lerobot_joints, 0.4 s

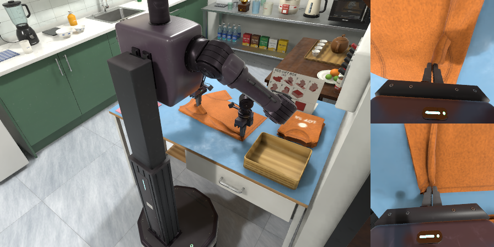R joints 33 44 -66 93 -69 -39 33, 375 -194 831, 0 0 -100, 100 0 0, 3. L joints 58 35 -94 84 -64 -23 45, 432 157 845, 0 0 -100, -100 0 0, 4. Torso joints 880. Base. Camera -542 -674 1739, 55 54 -63, 67 -74 -6
{"right_j1.pos": 32.8, "right_j2.pos": 43.5, "right_j3.pos": -66.2, "right_j4.pos": 92.9, "right_j5.pos": -69.1, "right_j6.pos": -38.8, "right_j7.pos": 33.2, "right_grip.pos": 2, "left_j1.pos": 58.4, "left_j2.pos": 35.0, "left_j3.pos": -93.8, "left_j4.pos": 84.4, "left_j5.pos": -64.4, "left_j6.pos": -23.1, "left_j7.pos": 44.9, "left_grip.pos": 4, "t1.pos": 880.2, "forward.pos": 0.0, "left.pos": 0.0, "turn_left.pos": 0.0}

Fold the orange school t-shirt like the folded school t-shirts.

{"right_j1.pos": 32.9, "right_j2.pos": 42.7, "right_j3.pos": -66.5, "right_j4.pos": 90.9, "right_j5.pos": -67.9, "right_j6.pos": -38.6, "right_j7.pos": 31.6, "right_grip.pos": 4, "left_j1.pos": 57.3, "left_j2.pos": 32.2, "left_j3.pos": -94.5, "left_j4.pos": 78.1, "left_j5.pos": -61.5, "left_j6.pos": -22.1, "left_j7.pos": 41.2, "left_grip.pos": 5, "t1.pos": 880.2, "forward.pos": -0.1, "left.pos": 0.1, "turn_left.pos": 0.0}
